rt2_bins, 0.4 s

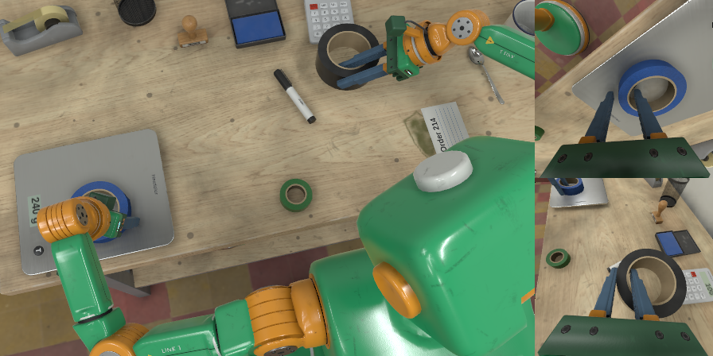R 472 -45 120, 20 68 -70, 96 -28 0, 23. L 318 407 37, 23 -12 -97, 48 88 1, 37. Camera 52 201 924, 30 -8 -95, -22 -98 1

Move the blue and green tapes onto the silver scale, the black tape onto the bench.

0 128 128 128 128 128 128 254 128 128 134 128 128 128 124
